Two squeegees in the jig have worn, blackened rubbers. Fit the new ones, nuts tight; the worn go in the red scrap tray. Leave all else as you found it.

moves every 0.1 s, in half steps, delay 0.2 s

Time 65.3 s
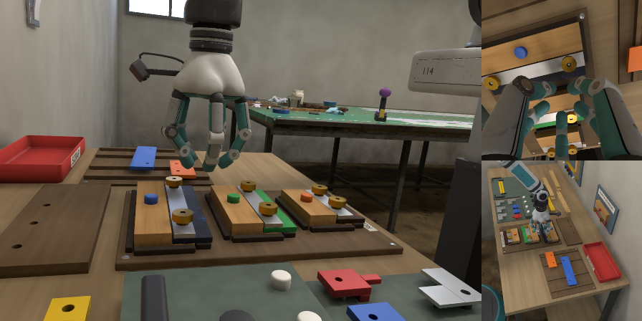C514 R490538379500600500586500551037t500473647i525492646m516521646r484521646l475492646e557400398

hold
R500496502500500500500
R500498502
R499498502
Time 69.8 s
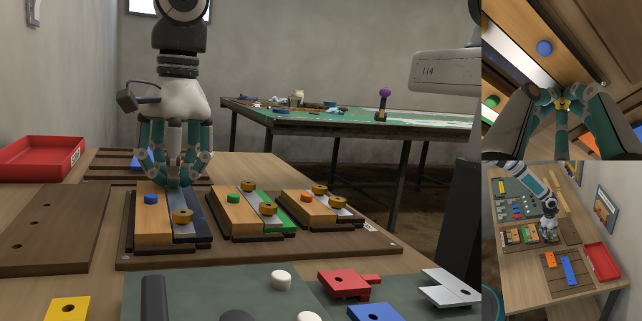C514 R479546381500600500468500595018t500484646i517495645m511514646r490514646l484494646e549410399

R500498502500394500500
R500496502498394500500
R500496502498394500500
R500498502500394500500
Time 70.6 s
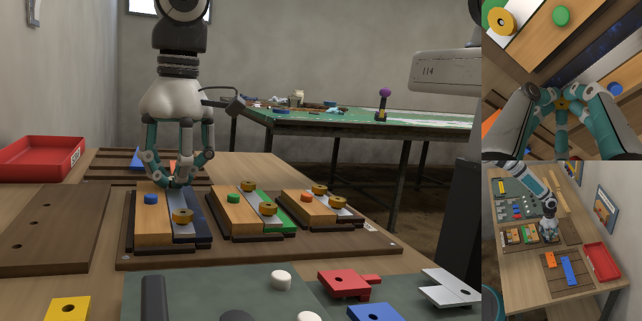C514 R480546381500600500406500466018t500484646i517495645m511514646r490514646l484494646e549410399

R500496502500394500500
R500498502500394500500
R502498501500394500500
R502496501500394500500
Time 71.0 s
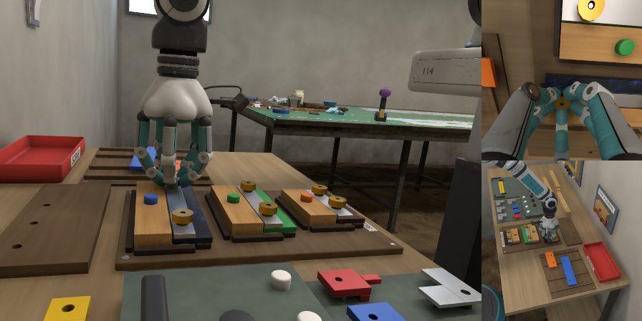C514 R479546381500600500449500414018t500484646i517494645m511514646r490514646l484495646e549410399

R502498501500392500500
R502498501498392500500
R502498501498394500500
R503498503500394500500
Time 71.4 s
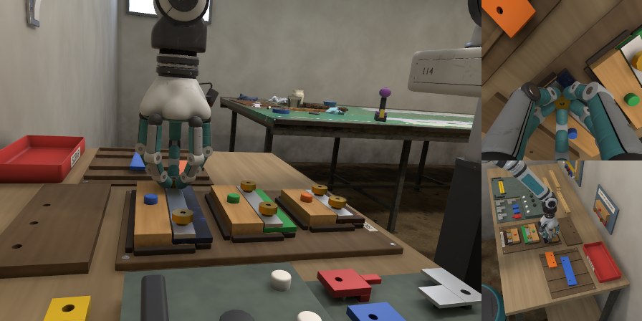C514 R479546381500600500526500403018t500484646i517494645m511514646r490514646l484495646e549410399

R503498503500394500500
R502498501500394500500
R502498501500396500500
R502498501500422500500
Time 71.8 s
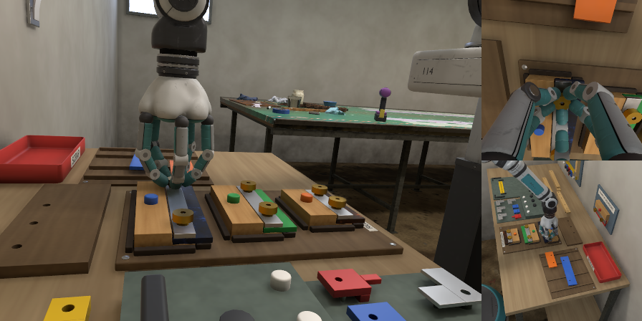C514 R479546381500600500591500459018t500484646i517494645m511514646r490514646l484495646e549410399

R501498504500464500500
hold
hold
R502498501498500500500
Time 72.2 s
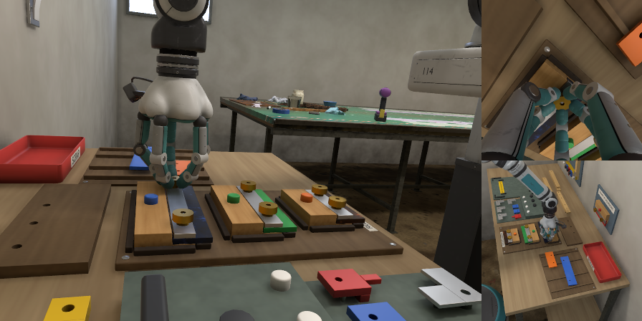C514 R479546381500600500600500503018t500484646i517494645m511514646r490514646l484495646e549410399

Ri486503492m486487489
Rt500509495i490502494m490491493r508490493l511506493
Rt500503498i497501498m497497498r503497498l503502498
R502498501500502500500t500499500i501500500m501500500r500501500l499500500
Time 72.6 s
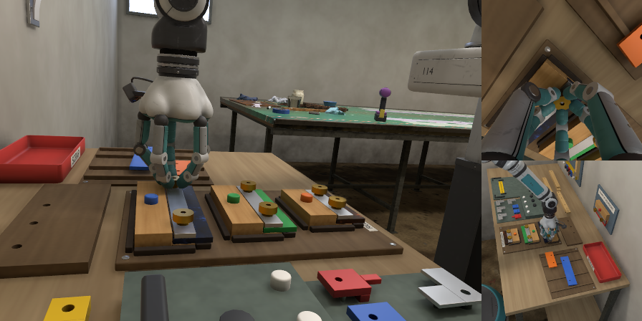C514 R479546381500600499600500504019t500484646i517494645m511514646r490514646l484495646e549410399

hold
R500498502500512500500t500499500m500501500r500501500
R500498502500550500500i501500500r499501500l499500500
R502498501500588500500t500497500i503499500m501503500r498502500l497499500
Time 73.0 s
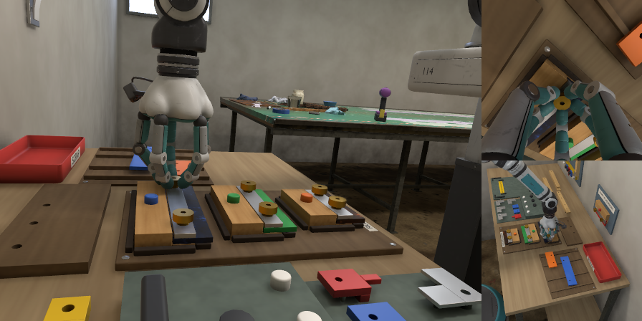C514 R479546381500600500600500502022t500482646i518494646m513515647r489515647l482494646e549410399

R502498501500604500500t500492500i507497500m503506499r495506499l493498500
R500498502500606500500t500491499i507498500
R500498502500606500500t500494500r496504500l495498500
R501498504500608500500t500498501i502500501m501502501r498502501
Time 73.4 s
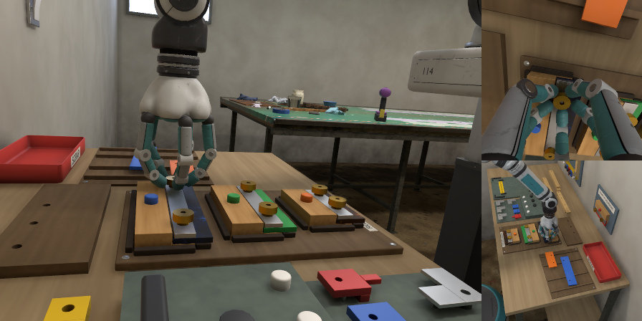C514 R479546381500600500575500434034t500475646i524492646m515520646r486520646l477493646e549410399

R503498503500608500500t500501501
R502498501500606500500t500501500
R500498502500606500500
R500498502500606500500
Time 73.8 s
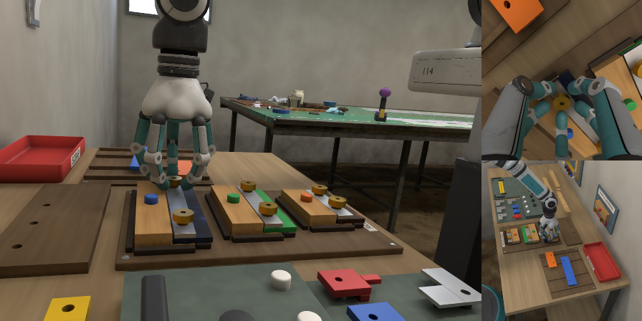C514 R480546381500600500515500401039t500473647i526492647m516522647r484522647l475492646e549410399

R500498502500606500500
R502498501500608500500
R502498501500608500500
R502498501500606500500
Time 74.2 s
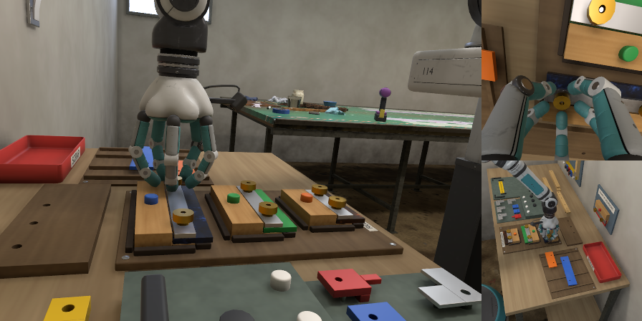C514 R479546381500600500432500427038t500473646i526492647m516522647r484522647l475492646e549410399

R500498502498606500500
R500498502498606500500
R500498502500606500500
R502498501500608500500
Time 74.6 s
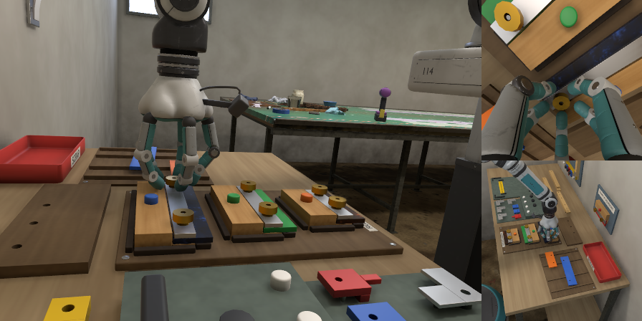C514 R479546381500600500400500497038t500473646i526492647m516522647r484522647l475492646e549410399

R502498501500608500500
R502498501500606500500
R500498502500606500500t500502500i498500500m498498500r501498500l501501501
R501498504498606500500t500505500i494502500m496495500r504495500l504502501
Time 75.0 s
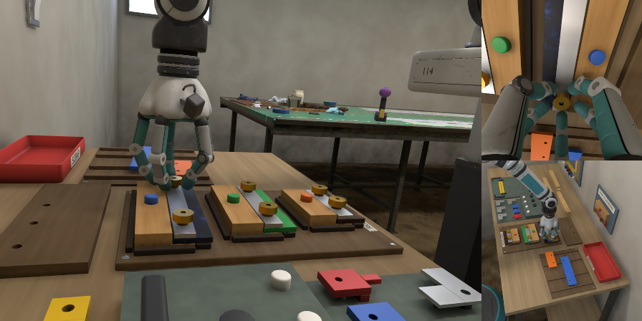C514 R479546381500600500428500570038t500473646i526492647m516522647r484522647l475492646e549410399

R503498503498600500500t500508500i491503500m494492500r505493500l508503500
R502498501500562500500t500505500i495502500m497495500r503495500l506502500
Rt500505500i494502499m496495499r504495499l506502499
Rt500501500i498501499m498497499r502498499l502500499
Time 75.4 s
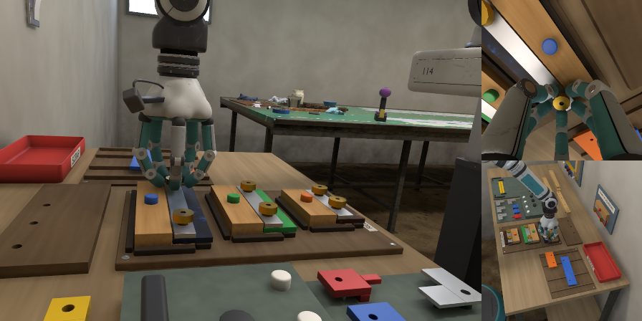C514 R479546381500600500486500599024t500480647i519494647m511516647r488516647l480494647e549410399

R502498501500490500500t500504498i493502497m495494496r504494497l507502497
R502498501500454500500t500507496i488504494m492489493r507490494l512504494
R500498502500416500500t500508496i487504493m492489493r508490493l513504493
R500498502498396500500t500508496i487503493m492488493r509490493l513505493
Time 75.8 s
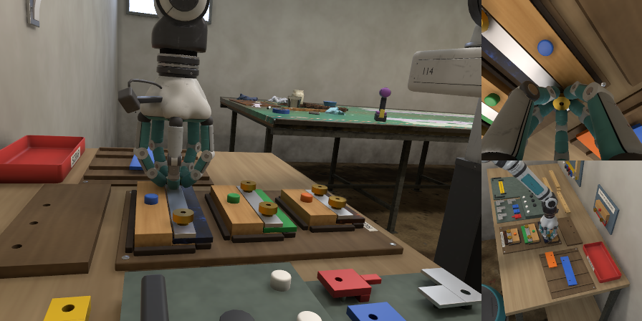C514 R479546381500600500473500596020t500482646i517495646m510514646r489514646l482494647e549410399

R502498501498392500500t500509495i485503491m491487491r510489491l515506491
R503496503500394500500t500510494i483504490m490486490r511487490l517506490
R502496501500394500500
R500496502500392500500r511488491
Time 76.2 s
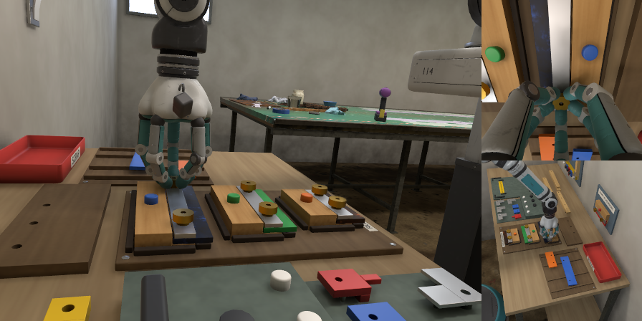C514 R480546381500600500418500558018t500483646i516495646m510513646r489513646l483495646e549410399

R500498502500392500500
R500498502500394500500
R502496501500394500500
R502496501500392500500
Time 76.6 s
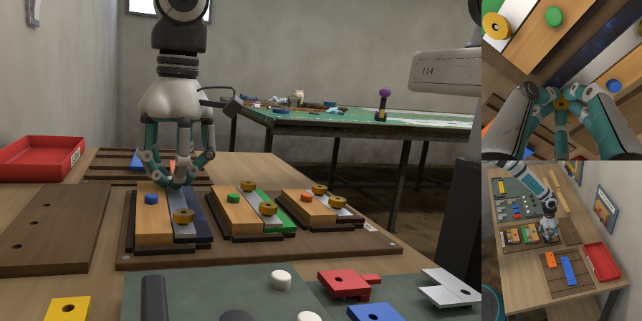C514 R479546381500600500402500482018t500483645i516495646m510513646r489513646l483495646e549410399

R502496501498392500500
R500498502498394500500i483503490r512489491
R501498504500394502500
R501496504500392502500
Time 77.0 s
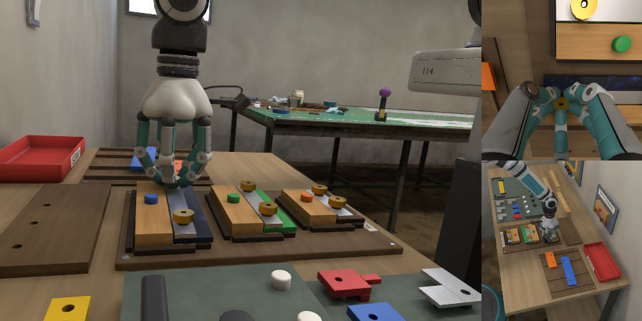C514 R479546381500600500453500412018t500483645i516495646m510513646r489513646l483495646e549410399

R500496502500392500500
R500496502500394500500
R500496502500394500500
R500496502500392500500
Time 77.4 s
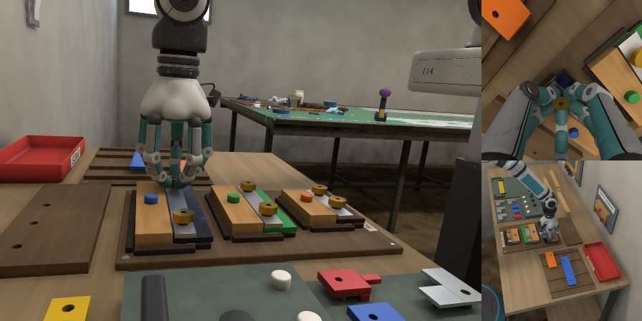C514 R479546381500600500530500405018t500483645i516495646m510513646r490514646l483495646e549410399

R500498502500392500500
R502498501498394500500
R502496501498394500500i482502490l517504490
R500496502500398500500
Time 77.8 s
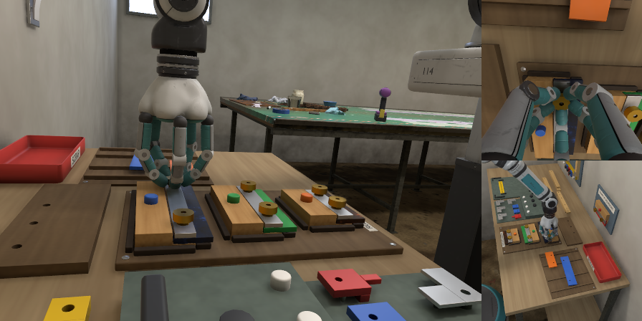C514 R480546381500600500589500455018t500483645i516495646m510513646r490514646l483495646e549410399

R500498502500432502500
hold
R500496502500496500500
Rt500506497i487501493m492492494r507493495l512502494
